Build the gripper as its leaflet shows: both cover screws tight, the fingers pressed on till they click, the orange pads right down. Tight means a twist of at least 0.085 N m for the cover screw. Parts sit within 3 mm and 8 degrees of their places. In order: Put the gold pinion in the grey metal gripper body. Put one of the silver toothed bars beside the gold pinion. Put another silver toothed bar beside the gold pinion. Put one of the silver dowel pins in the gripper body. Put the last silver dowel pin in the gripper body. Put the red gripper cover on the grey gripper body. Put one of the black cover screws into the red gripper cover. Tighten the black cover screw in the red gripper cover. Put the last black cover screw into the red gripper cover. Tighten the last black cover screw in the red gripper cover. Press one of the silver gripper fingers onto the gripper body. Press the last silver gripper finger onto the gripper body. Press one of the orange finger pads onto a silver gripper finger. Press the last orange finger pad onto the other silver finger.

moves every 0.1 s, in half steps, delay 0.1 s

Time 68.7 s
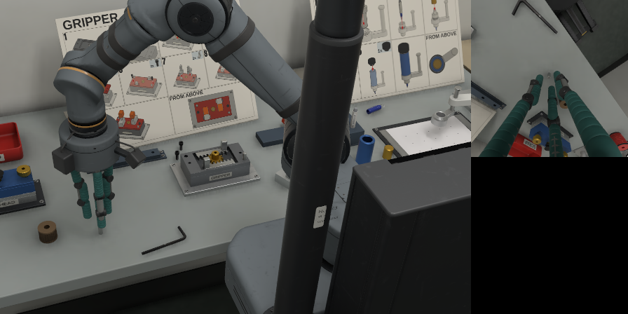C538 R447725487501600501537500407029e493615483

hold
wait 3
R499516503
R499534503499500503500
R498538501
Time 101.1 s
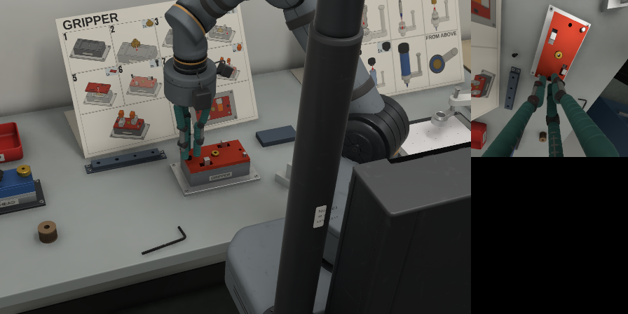C538 R488719531500600500600500500014e528611504

R500500500500420500500
R500506500500450500500
R500516500500478500500
R500518500
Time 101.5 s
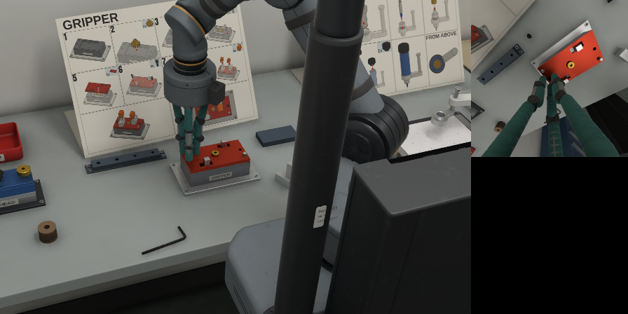C538 R488720531500600500587500550015e527611505

hold
hold
hold
R501502502500502500486
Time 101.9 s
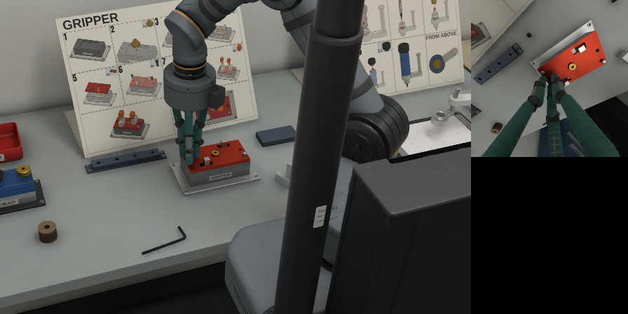C538 R488722531500600500587500550014e527612505

R501502502500510500500
R500500500500536500500
R500500500500564500500e504506500
R500498500500590500500
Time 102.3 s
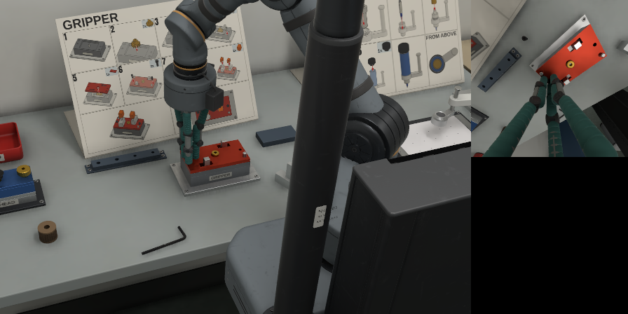C538 R488722531500600500594500533010e526612505

R500498500502608499500
R500498500499616498500
R500498500500618500500
R500498500500618500500
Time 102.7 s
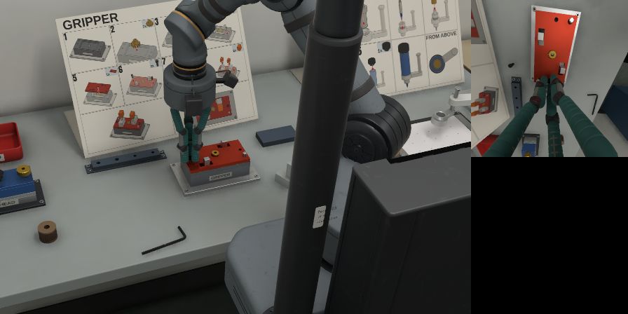C538 R488722531500600500589500455009e527613505

R500500500500618500500
R500500500500618500500
R500500500500618500500
R500500500499618498500e503504501
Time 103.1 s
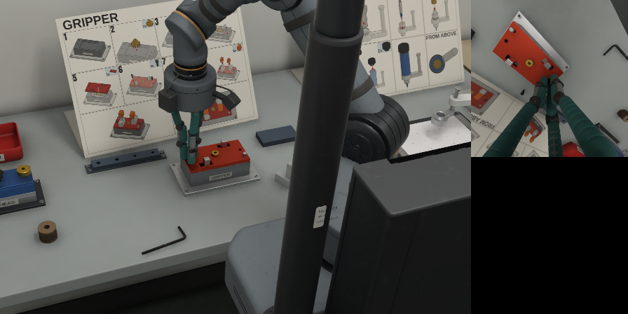C538 R488722531500600500522500402009e527612505

R500500500499618498500
R500500500500616500500
R500500500500618500500
R500500500500618500500
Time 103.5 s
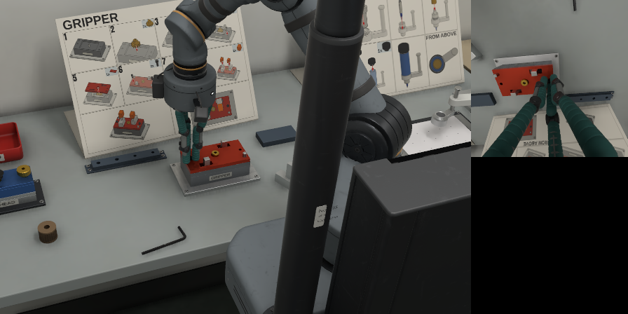C538 R488722531500600500439500421009e527613505

R500500500502618499500
R500500500502618499500
R500500500500616500500
R500500500500616500500e506506499
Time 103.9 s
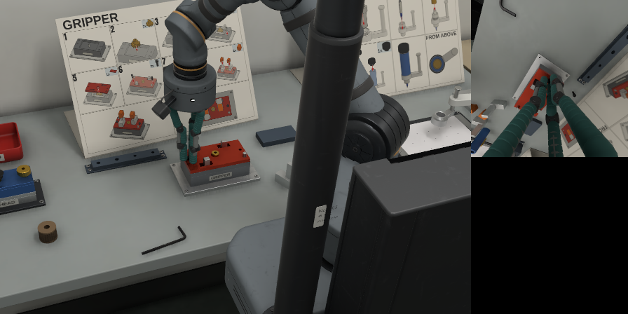C538 R488722531500600500400500497009e526612505

R500500500500618500500
R500500500500618500500
R500500500500618500500
R500500500499618498500
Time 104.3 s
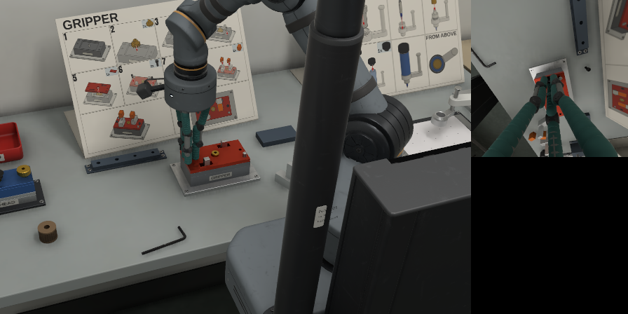C538 R488722531500600500434500575009e527613505

R500500500499618498500
R500500500502618499500
R500500500502614499500
R500500500500592500500
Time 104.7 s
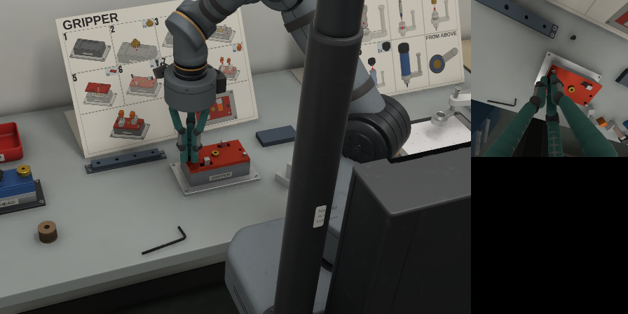C538 R488722531500600501515499599009e527612505

R500500500499566498500
R500500500499536498500
hold
R500500500500502500500
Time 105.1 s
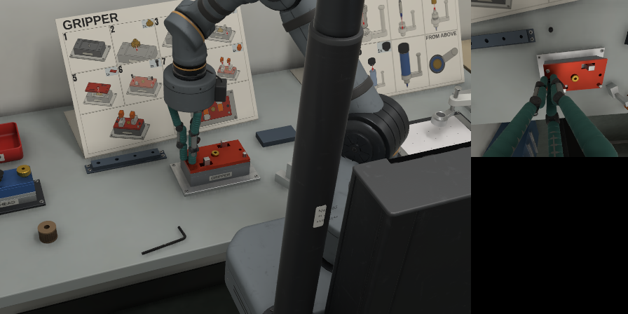C538 R488722531500600500554500584009e526612505

hold
hold
R500500500500500500510
R500500500500500500506
hold
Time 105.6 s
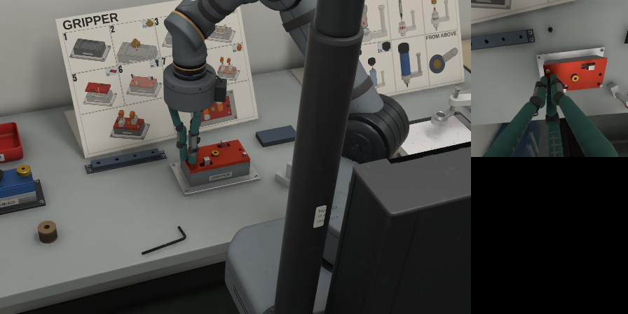C538 R488722531500600500554500584010e526612505

hold
R500498500
R500486500500494500500
R500478500501482502500
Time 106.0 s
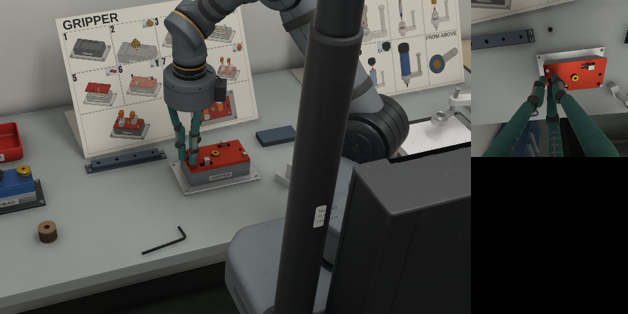C538 R488722531500600500554500584015e526612505

R500482500501456502500
R502494499500430500500
R500500500499408498500
R498502501500392500500
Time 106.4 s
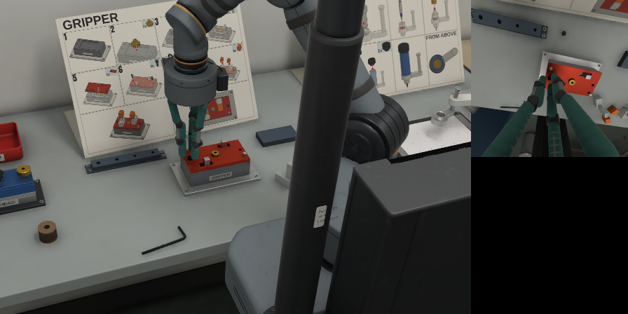C538 R488719531500600500517500599015e528610504

R498500501498384501500
R500500500498384501500
R500500500500384500500
R500500500501384502500
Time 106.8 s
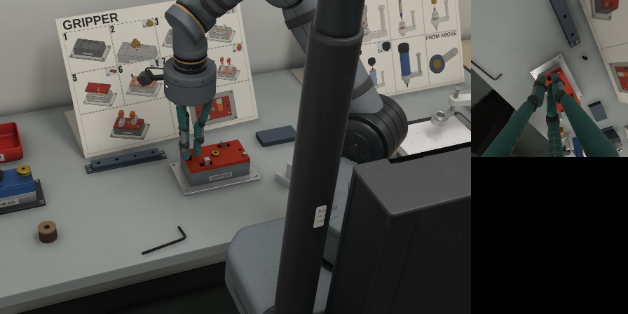C538 R488719531500600500437500578015e527611505

R499500498500382500500e505506497
R500500500500382500500
R501500502498384501500
R500500500498384501500
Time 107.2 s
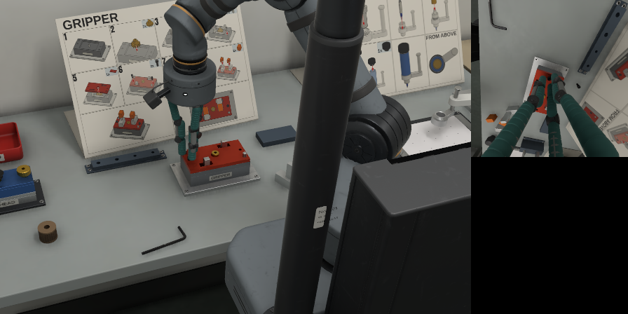C538 R488719531500600501400500501015e528611504

R500500500498384501500
R500500500500384500500
R500500500500384500500
R500500500500384500500
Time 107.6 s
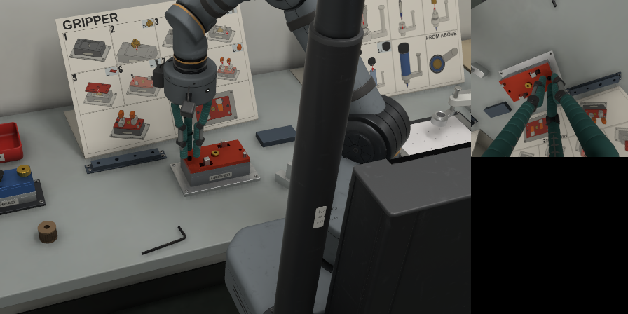C538 R488719531500600500434500424015e528611505

R500500500500384500500
R500500500500384500500
R500500500498384501500
R500500500498384501500
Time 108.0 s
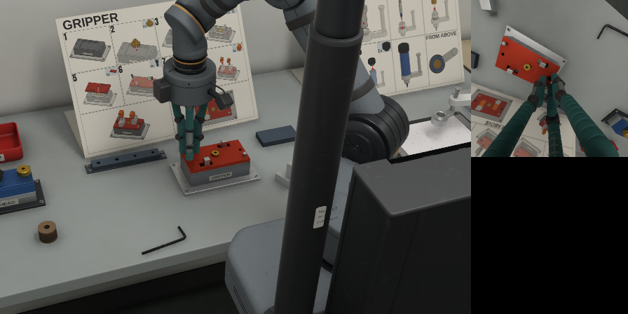C538 R488719531500600500515500401015e528611504

R500500500500384500500
R500500500500384500500
R500500500500384500500
R500500500500384500500
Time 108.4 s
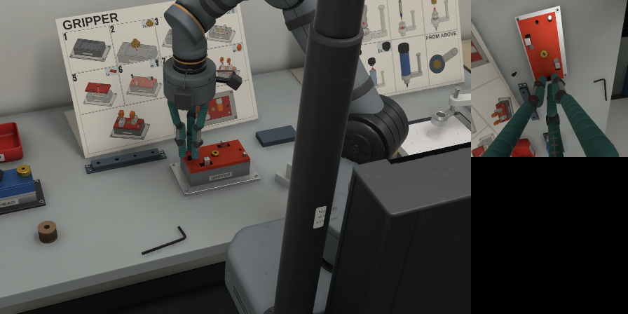C538 R488719531500600500585500448015e528611505

R500500500500382500500
R500500500500386500500
R500500500500408500500
R500502500500434500500e506506499
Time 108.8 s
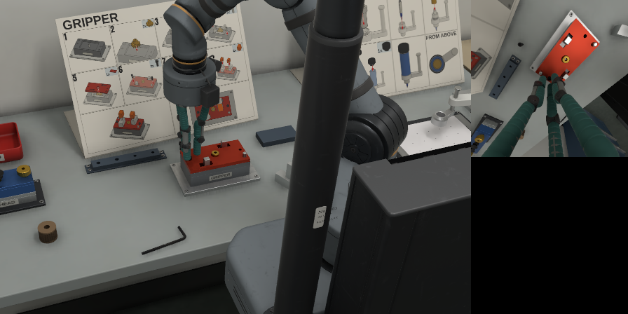C538 R488719531501600500596499529015e527611504

R500510500498464501500
R502520499
R500516500
hold
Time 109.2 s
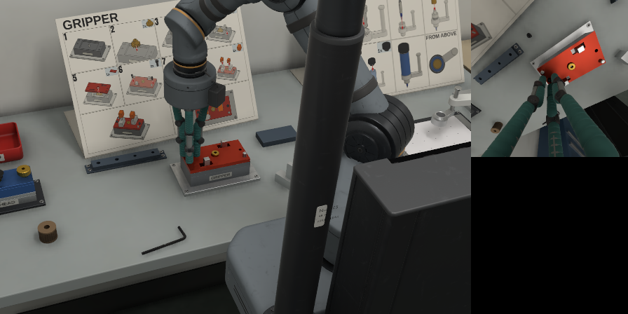C538 R488722531501600499587500550015e527613505

hold
hold
hold
R498500501500502500485
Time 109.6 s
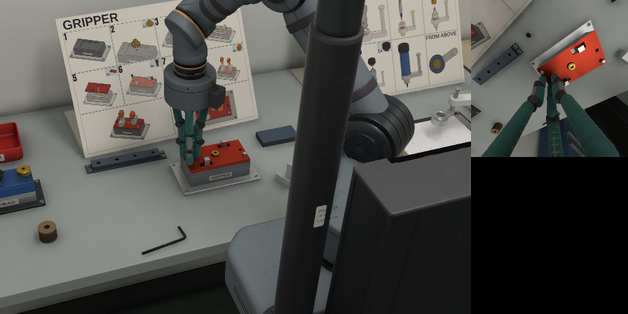C538 R488722531500600500587500550015e527613505

R500500500502508499500
R500502500502532499500
R500502500500560500500
R500500500500586500500
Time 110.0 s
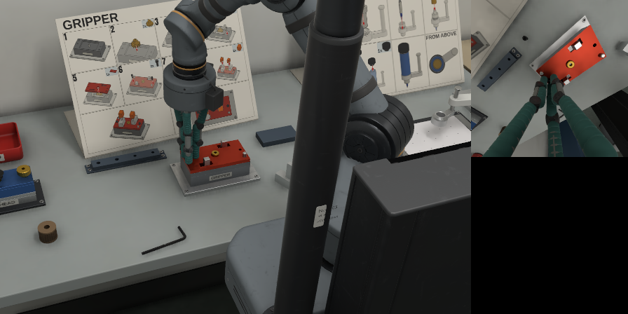C538 R488722531500600500594499535009e527613505

R500500500500602500500
R500500500500608500500
R500500500500610500500
R500500500500610500500
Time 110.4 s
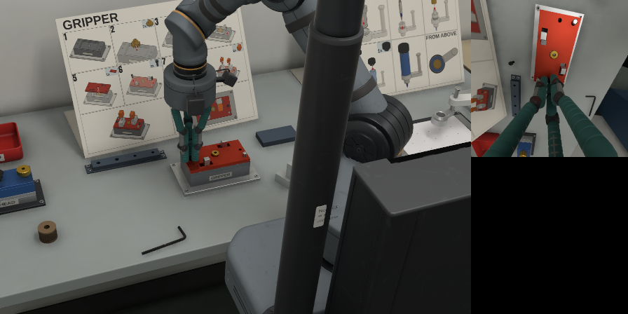C538 R488722531500600500592500461008e527613505

R500502500500608500500
R500502500499608498500
R500502500499610498500
R500502500500610500500
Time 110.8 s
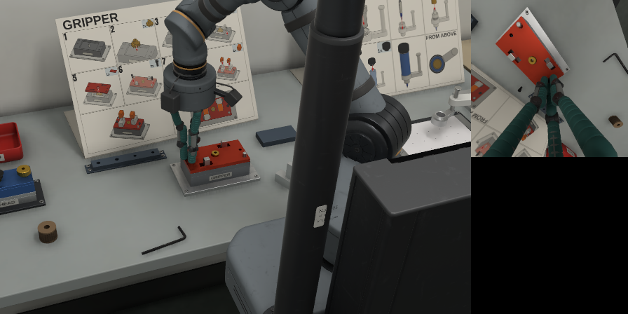C538 R488722531500600500535500406007e527612505

R500502500500610500500e506506499
R500502500500610500500
R500502500500608500500
R500502500500608500500
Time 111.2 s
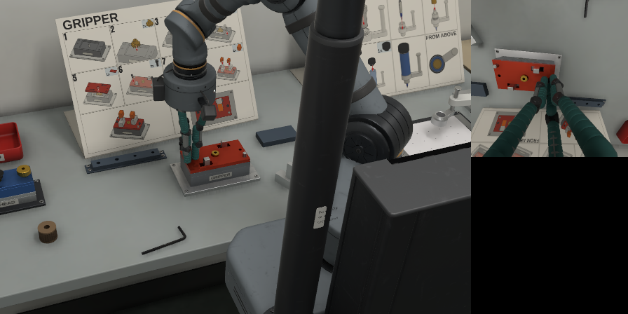C538 R488722531500600500455500411007e527613505

R500502500500610500500
R500502500500610500500
R500502500500610500500
R500502500500610500500
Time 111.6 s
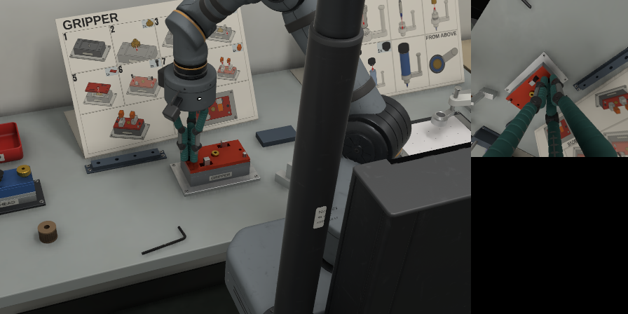C538 R488722531500600500404500472007e527612505

R500502500500608500500
R500502500499608498500
R500502500499610498500e503506501
R500502500500610500500
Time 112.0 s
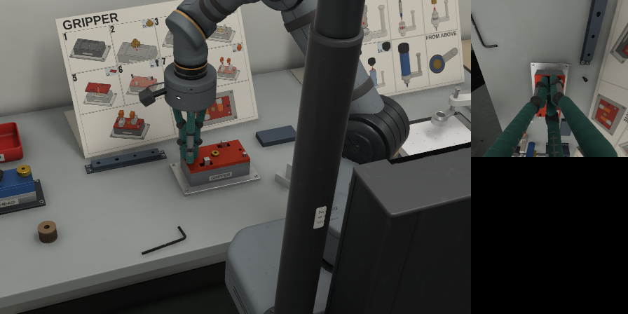C538 R488722531500600500414500551007e527612505

R500502500502610499500
R500502500501610497500
R500502500499608498500
R500502500500608500500
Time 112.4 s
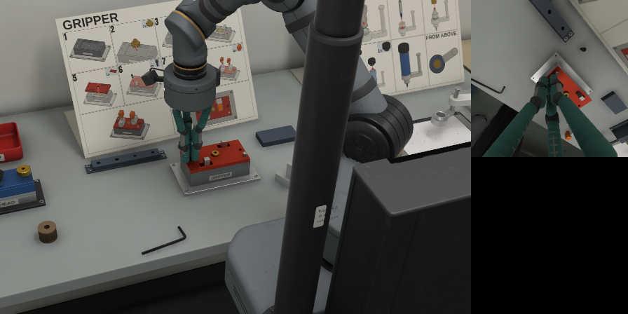C538 R488722531500600500478500598007e527613505

R500502500500606500500
R500502500500586500500
R500502500500562500500
R500502500500534500500
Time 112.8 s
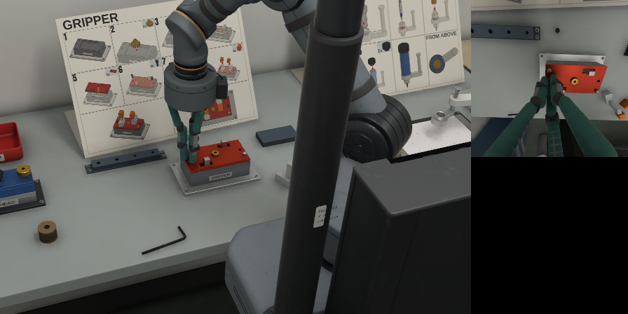C538 R488722531500600500546500589007e527612505

hold
hold
R500502500499500498510
R500502500499500498508
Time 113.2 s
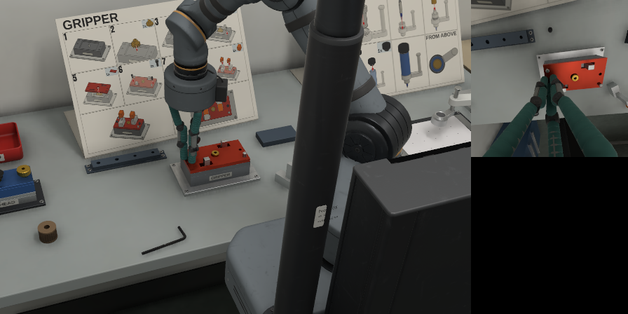C538 R488722531500600500555500584007e527612505

hold
hold
R500500500500498500500
R498490501500492500500
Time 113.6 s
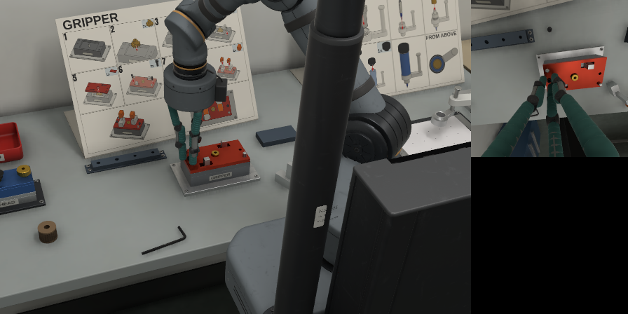C538 R488722531500600500555500583015e527612505

R498478501501480502500
R500482500501456502500
R502494499500430500500
R500500500500406500500
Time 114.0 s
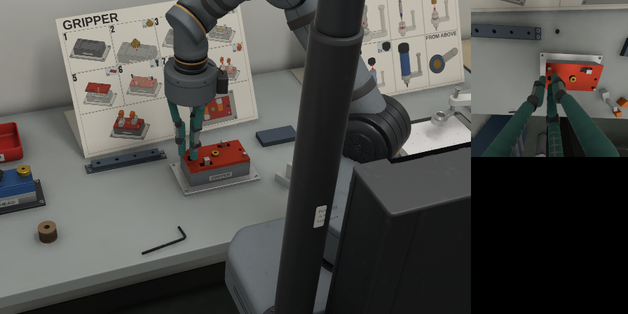C538 R488719531500600500534500594015e528611504

R498500501500392500500
R500500500500384500500
R500500500500384500500
R500500500500384500500e506508499
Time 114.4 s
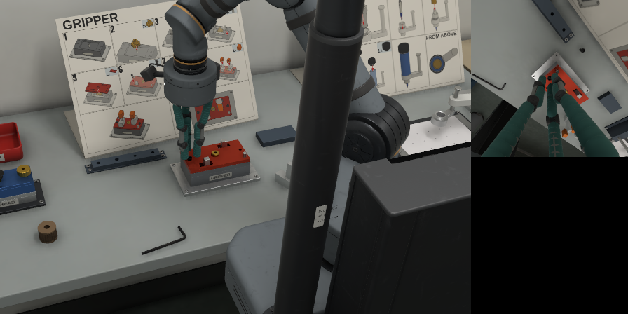C538 R488719531500600500455500589015e528611504

R500500500498384501500
R502500499498384501500
R498500501498384501500
R498500501500384500500
